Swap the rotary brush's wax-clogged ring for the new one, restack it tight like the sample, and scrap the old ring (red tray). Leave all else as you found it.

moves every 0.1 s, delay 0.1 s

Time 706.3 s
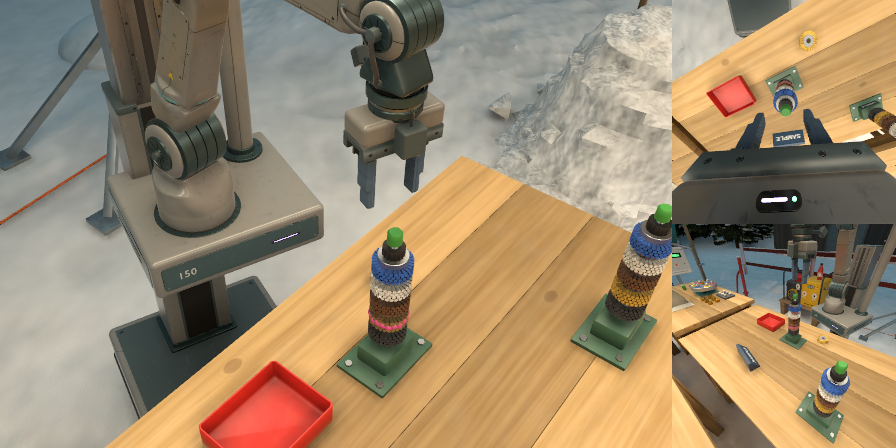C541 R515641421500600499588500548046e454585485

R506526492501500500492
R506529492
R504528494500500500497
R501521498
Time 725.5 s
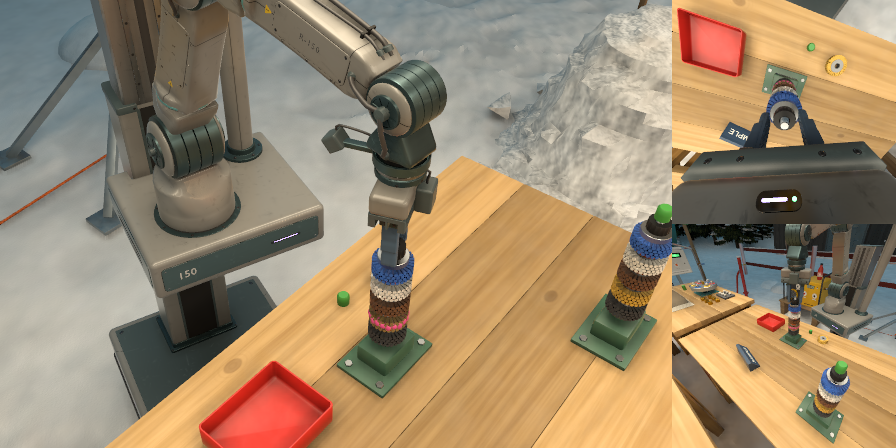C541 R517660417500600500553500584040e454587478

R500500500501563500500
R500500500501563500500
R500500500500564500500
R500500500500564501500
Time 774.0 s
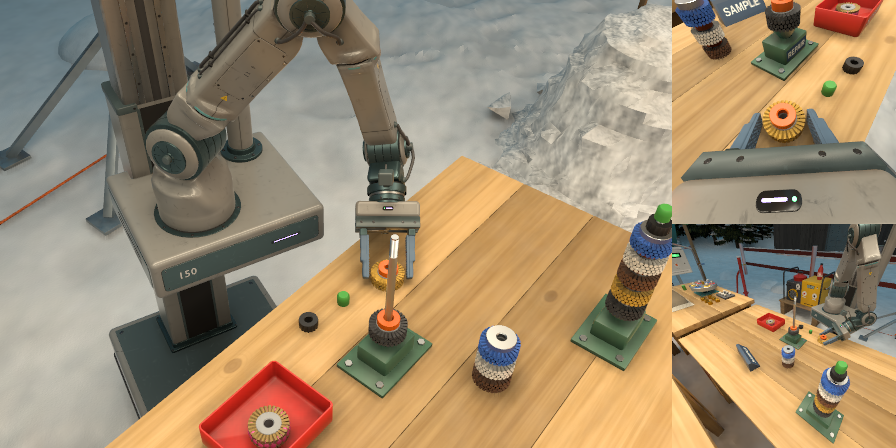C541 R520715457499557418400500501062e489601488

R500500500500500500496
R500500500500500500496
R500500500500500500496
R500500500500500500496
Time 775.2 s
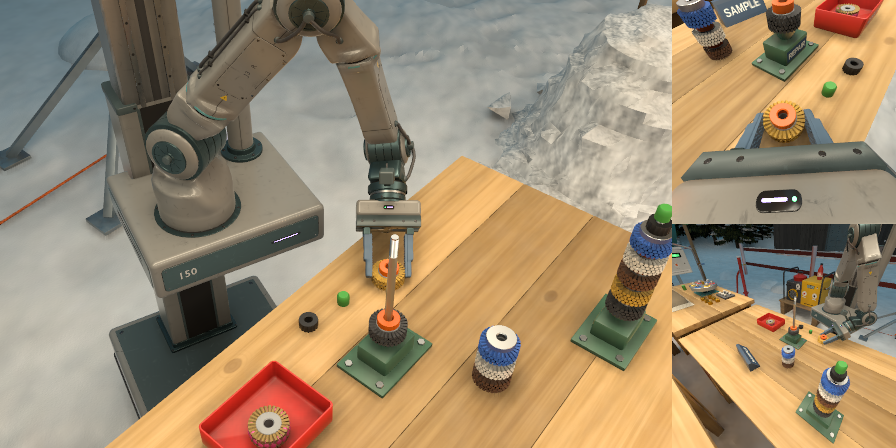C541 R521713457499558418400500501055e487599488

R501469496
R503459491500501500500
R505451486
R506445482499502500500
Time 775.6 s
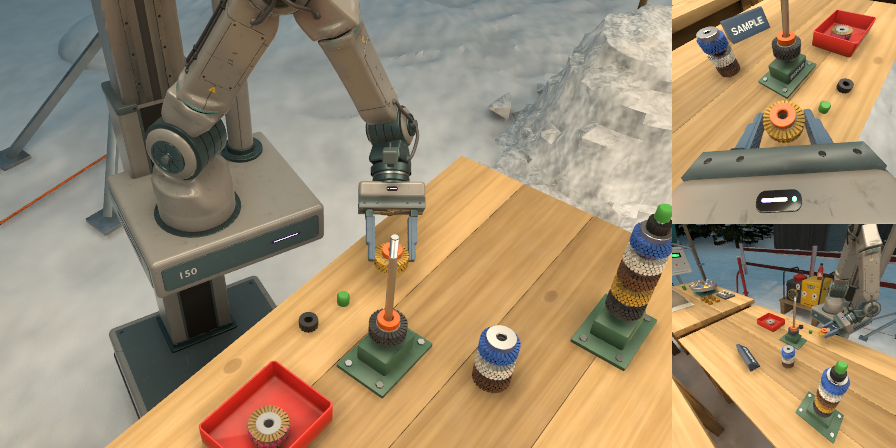C541 R522694453498558418400500502055e474591491

R507442481
R507441481500502500500
R507441481
R507442480500502499500
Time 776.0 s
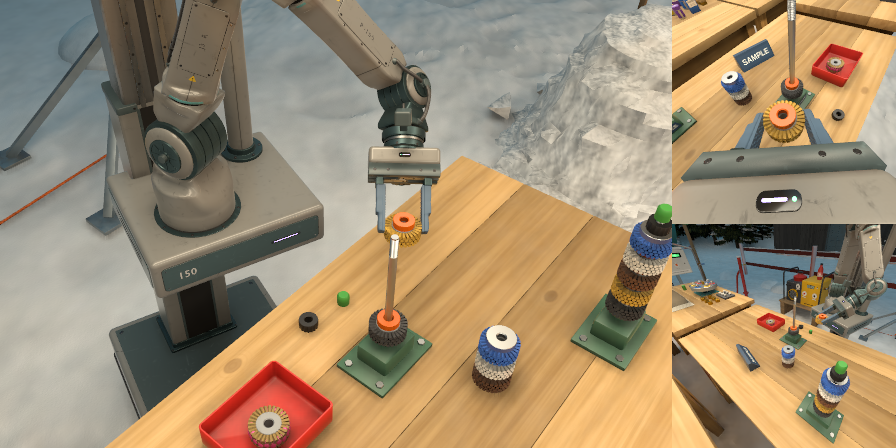C541 R524674446496558419400500504055e458584495

R506444479499502500500
R501451475499503500500
R496459469499503500500
R489470461500505500500
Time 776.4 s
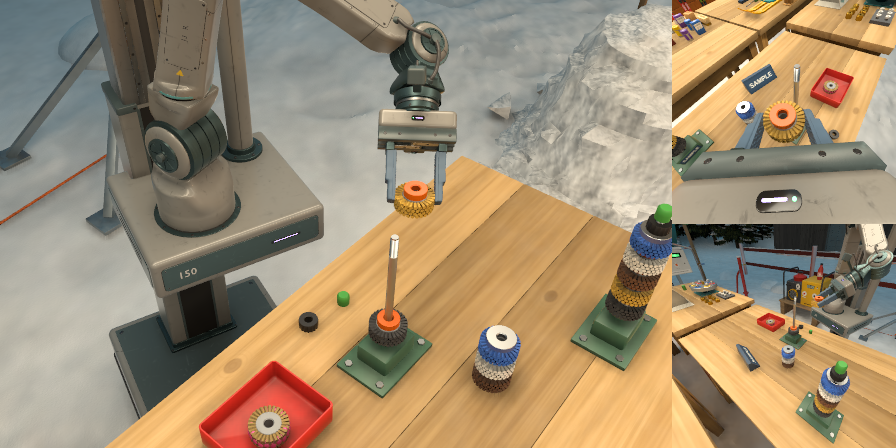C541 R525652434493557418400500509055e450582497

R485478456500506500500
R483486458500506500500
R485491465499505500500
R489498477499503500500
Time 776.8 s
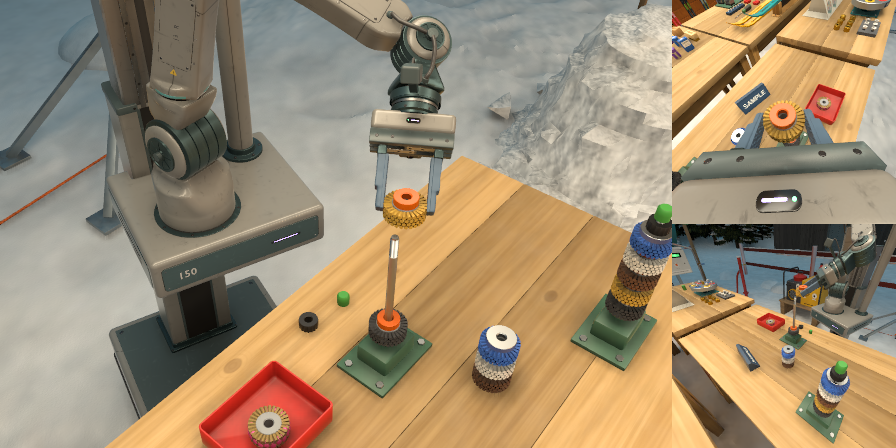C541 R518647420487558419401500516055e449582496

R494504486500502500500
R497509494500501500500
R499511498
R500511500
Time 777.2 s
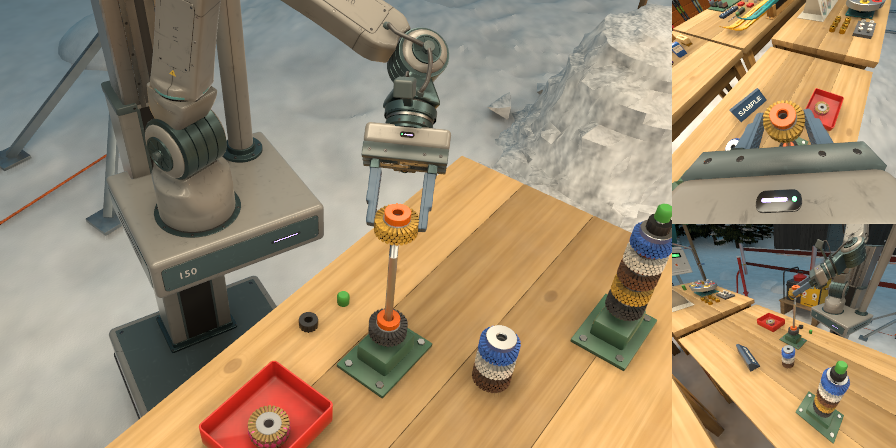C541 R517650416485557419402500518055e450582494

R500509500
R500507500
R500506500
hold
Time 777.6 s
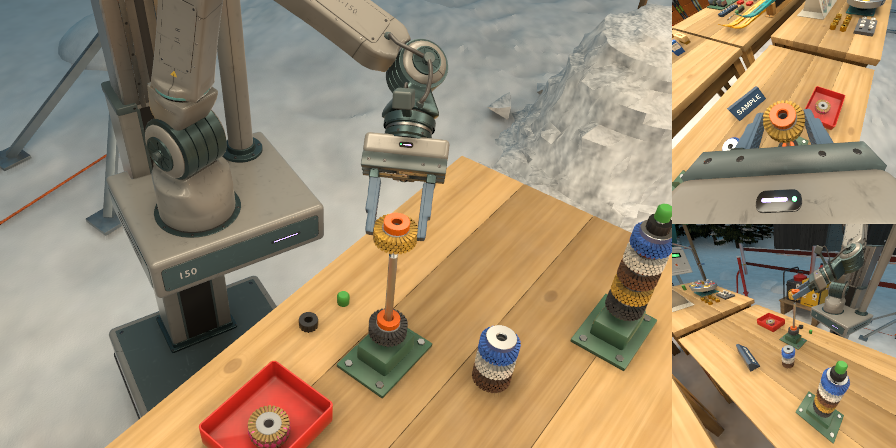C541 R517653416485557419402500518055e451583493

hold
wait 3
R500505500
R500510500
R500519500
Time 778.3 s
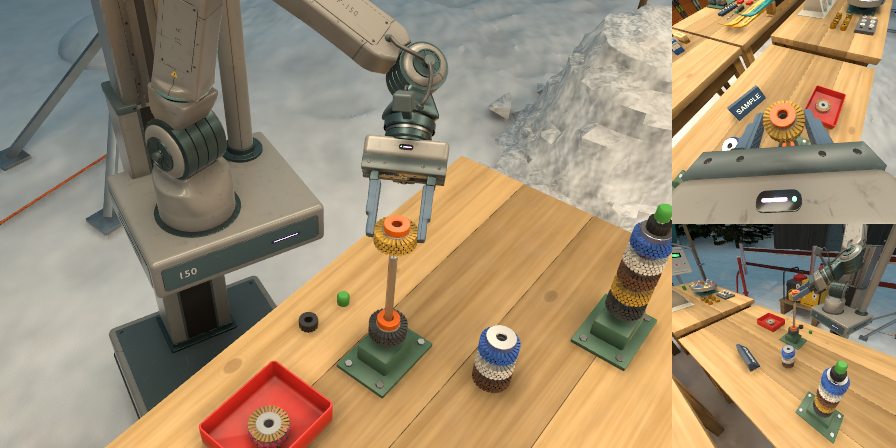C541 R517654416485557419402500518055e452583493

R499526500
R499536500
R500544500
R500549500
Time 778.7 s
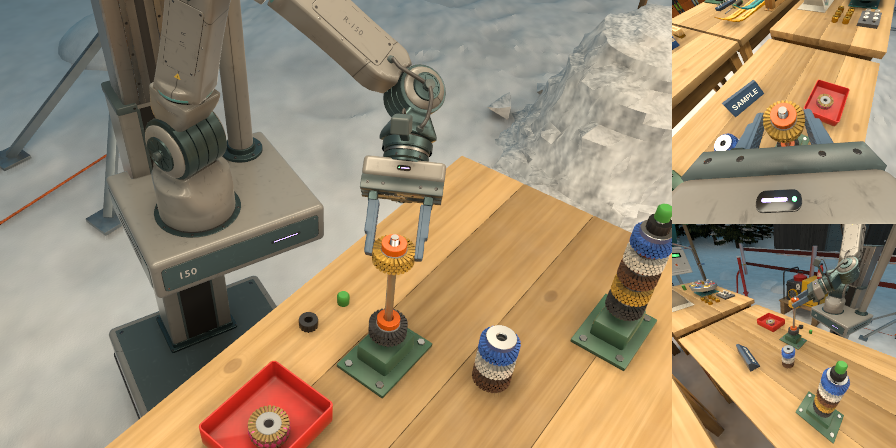C541 R517666416485557419402500518055e457585488

R500551500
R500546500
R500539500
R500526500
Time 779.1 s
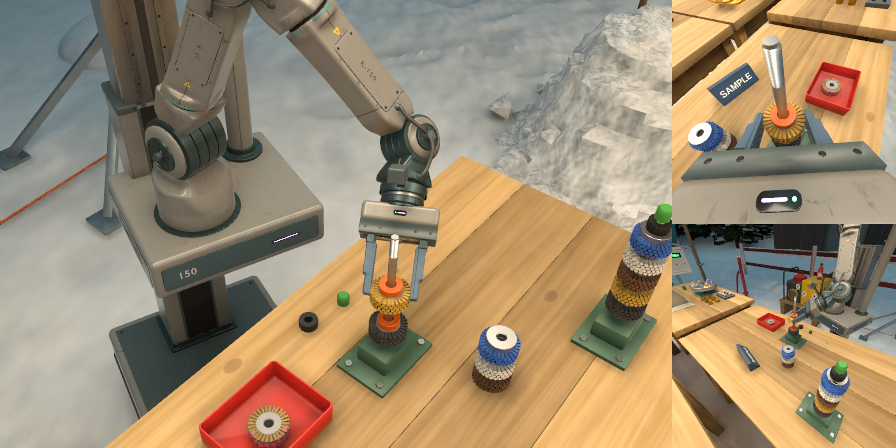C541 R517686416485557419402500518055e467590482

R500516500
R500507500
R500504500500500500517
hold
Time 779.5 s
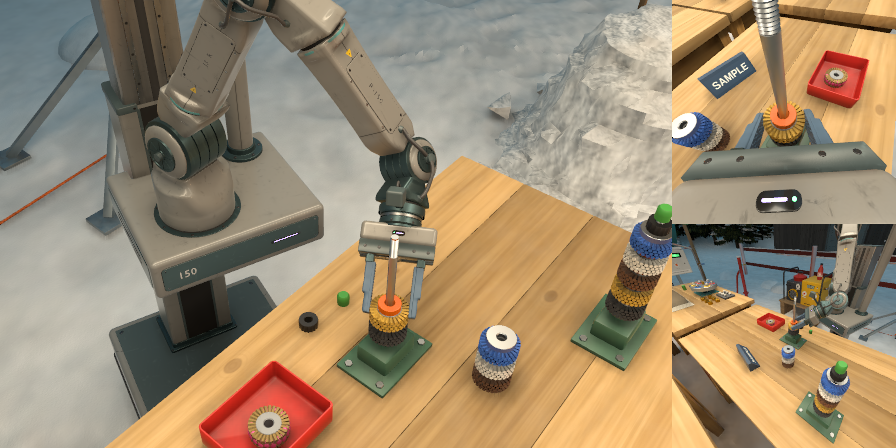C541 R517691416485557419402500518058e470591480

hold
R499499500
hold
hold
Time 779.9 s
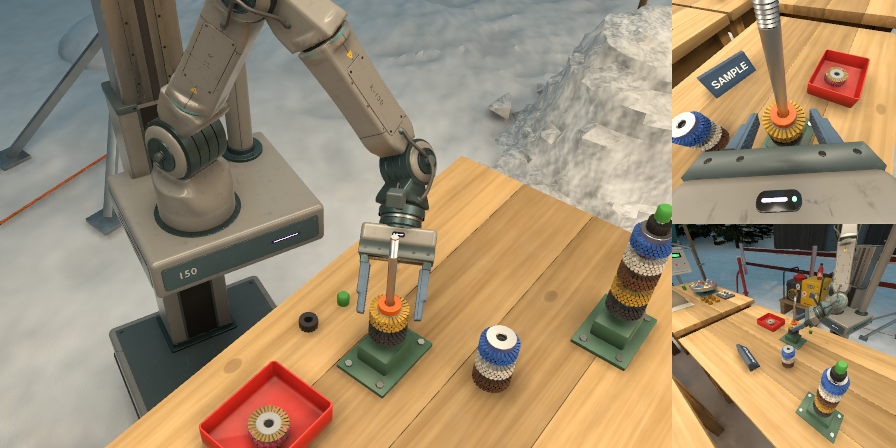C541 R517692416485557419402500518072e470592480

hold
R501499506
R502497512500500500505
R506496522
R511496528500499500500
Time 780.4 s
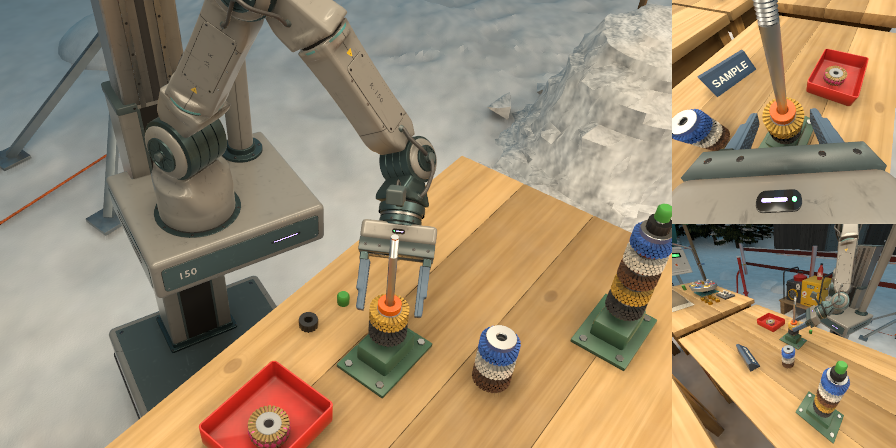C541 R517691419485557419402500518077e470591482

R521500527500497500500
R530504519500495500503
R540510509500494500500
R548514501500493500500e528520487
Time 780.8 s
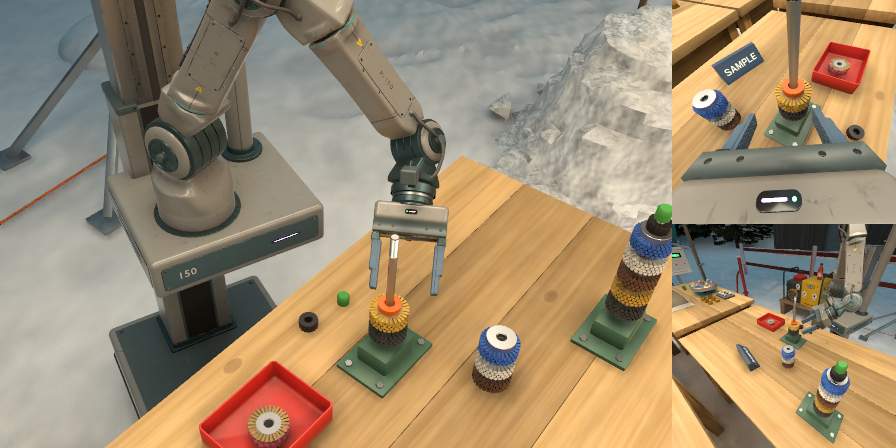C541 R527692429489557419401500513080e476594483

R551520491500494500500
R550523482
R546523479500497499500
R539520481
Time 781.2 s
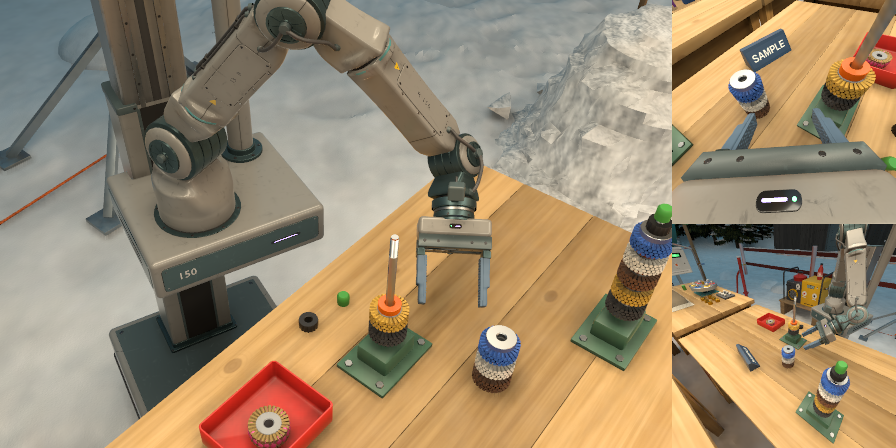C541 R547700424494557418400500507080e489605475

R527514486500498500500
R517508491
R508503496
R502501498500499499500
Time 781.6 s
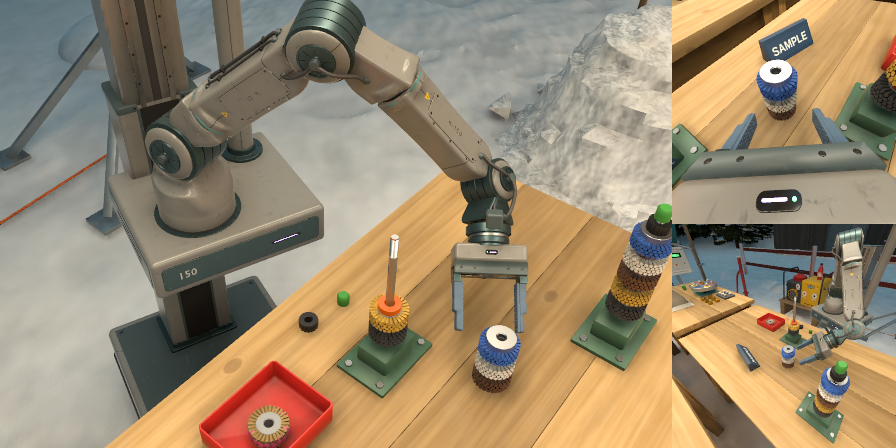C541 R557705419496557418400499505080e495612473

hold
hold
hold
hold
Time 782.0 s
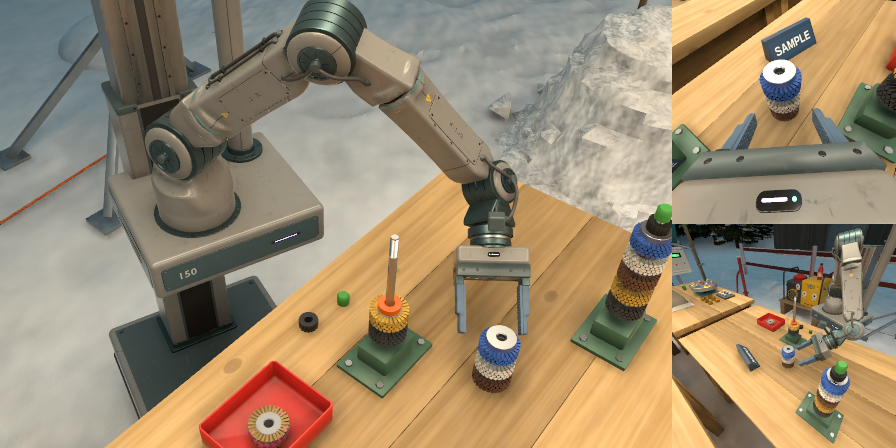C541 R557705419497557418400500504080e495611473

hold
R500503497
R500507494
R500515487
R499519482500500500496
R499519478
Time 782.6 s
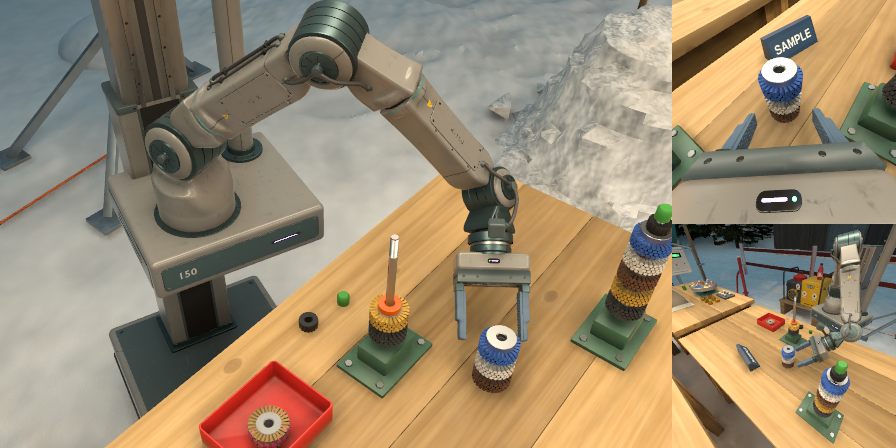C541 R557710414497557418400500504076e497615470

R499514478500500500496
R500509483
R500505488
R500501493
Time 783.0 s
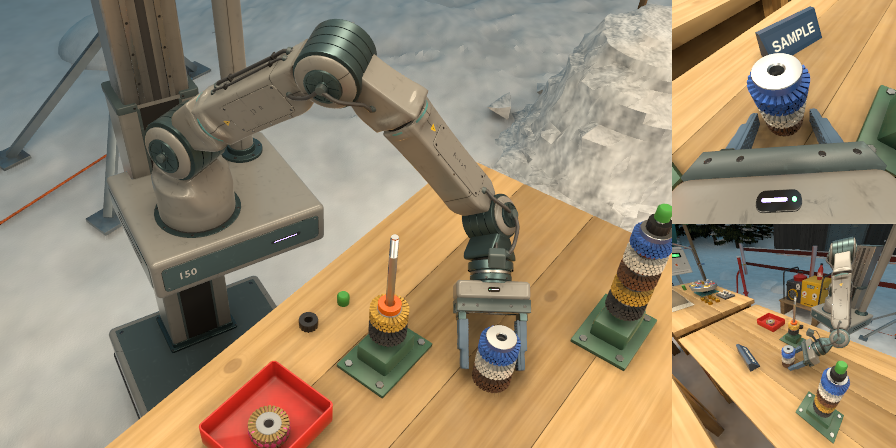C541 R557714407496557418400500504072e498618467

hold
R500500499
R500500500500500500496
hold
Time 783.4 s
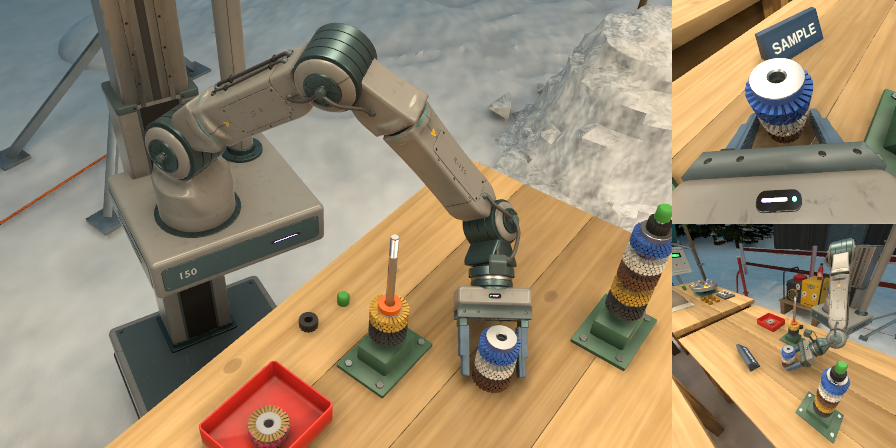C541 R557714406496557418400500504069e498618466

R500500500500500500496
hold
R500500500500500500496
hold
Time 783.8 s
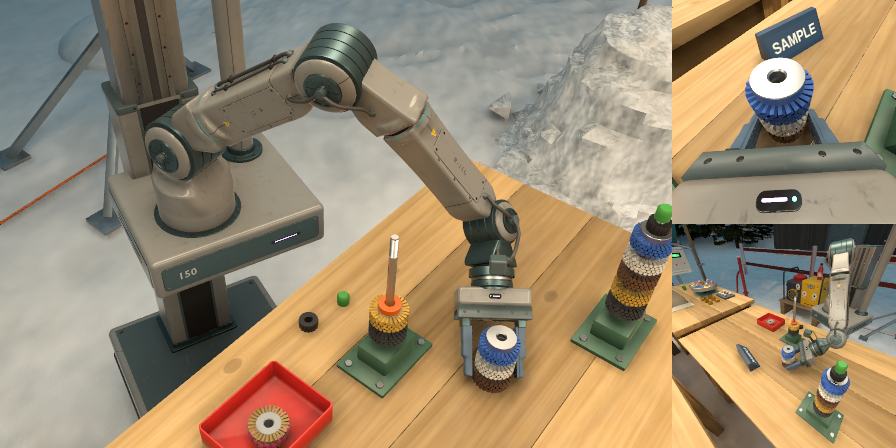C541 R557715406496557418400500504060e498618466

R499500500500500500496
hold
R500500500500500500496
R500500500
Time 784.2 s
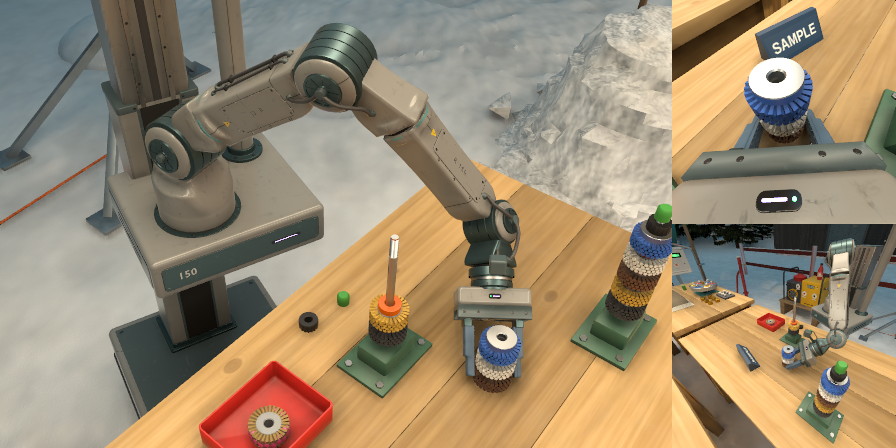C541 R557715406496557418400500504057e498618466

R500500500500500500496
R500500500500500500505
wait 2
R500495500
R499489501
R498478501
R496469501
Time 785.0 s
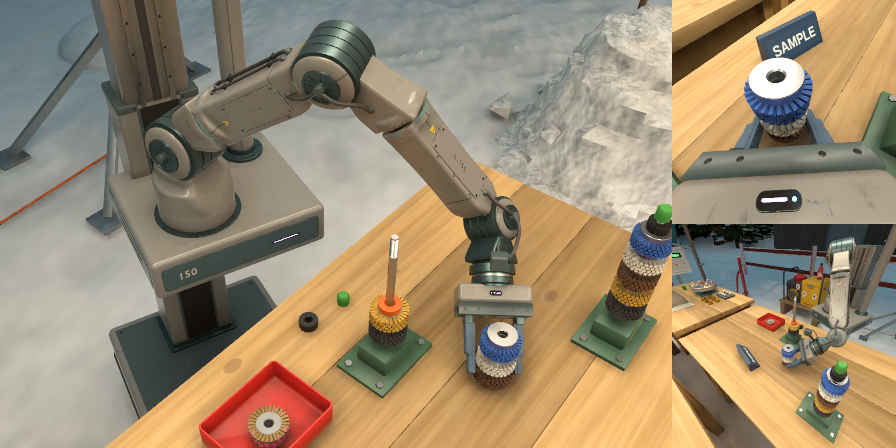C541 R556711406496557418400500504057e496616467

R493459501500501499500
R489452502
R486447503500502500500
R484445504e470472510
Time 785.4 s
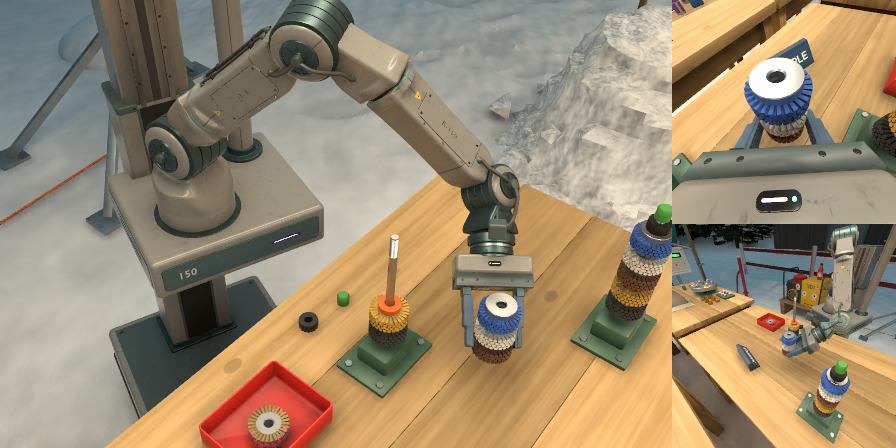C541 R552693407496558418400500505057e487605471

R483445504500502500500
R481445504500502500500
R478447505500502500500
R475448506499503501500
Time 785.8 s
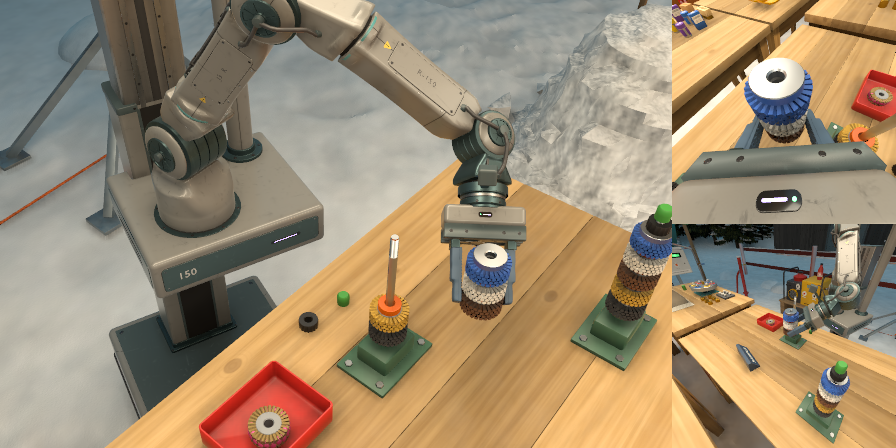C541 R545671409494558419400500508057e474595477

R471450506499503500500
R470451507500503500500
R470455507500503500500
R472460506500503501500
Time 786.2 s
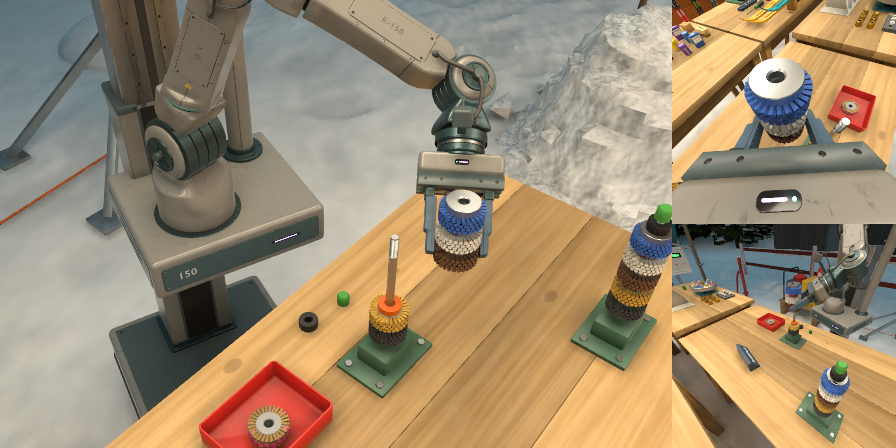C541 R533651412491558419401500512057e460586486

R475471505500503501500
R476482505500503500500
R475496506500503500500
R473506506500503500500
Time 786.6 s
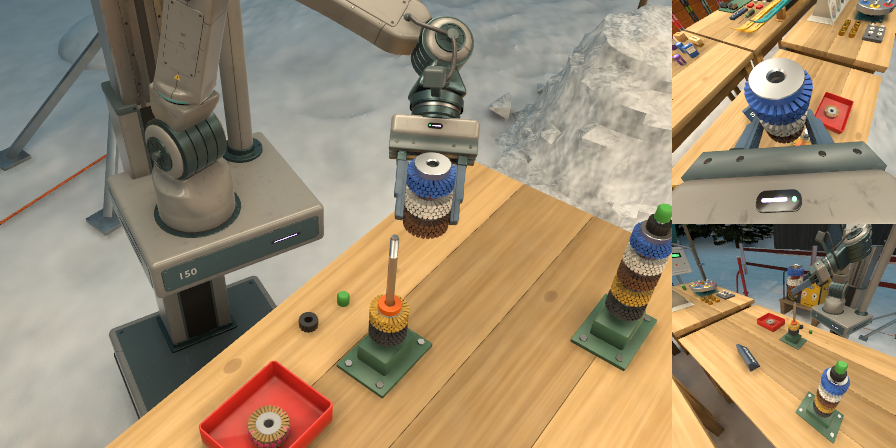C541 R523643415487558419401500516057e452583492

R478511505
R486513503500501500500
R494513502
R498513500
